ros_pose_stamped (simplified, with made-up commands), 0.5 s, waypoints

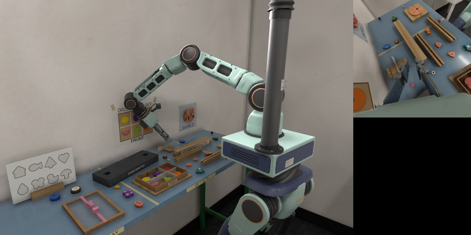R 524 124 904, -11 -64 -76, -99 15 1, 22. Base. Camera -496 819 1333, 77 -58 -25, -60 -80 -1
pose: {position: {x: 0.5238, y: 0.1239, z: 0.9036}, orientation: {x: 0.613, y: -0.711, z: 0.219, w: 0.264}}
gripper: {position: 0.0220}
base: {forward: 0.0000, left: 0.0000, turn_left: 0.000}

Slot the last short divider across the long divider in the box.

pose: {position: {x: 0.5926, y: 0.0970, z: 0.8756}, orientation: {x: 0.688, y: -0.592, z: 0.317, w: 0.274}}
base: {forward: -0.0001, left: 0.0000, turn_left: 0.000}
